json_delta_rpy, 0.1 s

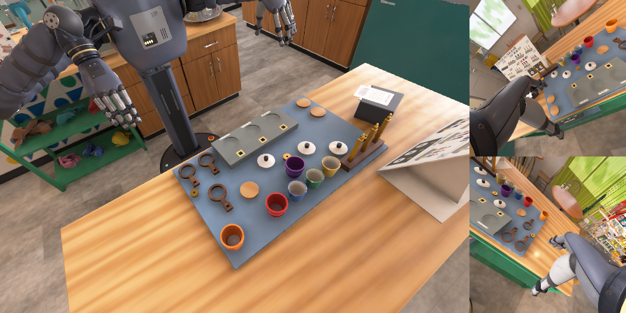R 447 -242 242, 1 0 -100, 100 0 1, 96, tips 15 -12 123, 21 106 124, 4 106 125, -13 107 122, -28 104 102. L 500 232 290, 1 0 -100, -100 0 -1, 96, tips 15 12 123, 21 -106 124, 4 -106 125, -13 -107 122, -28 -104 102. Base. Camera 1014 -265 589, -54 32 -78, 61 79 -10

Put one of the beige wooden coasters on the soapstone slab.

{"base": {"forward": 20.8, "left": 0.0, "turn_left": 0.0}}
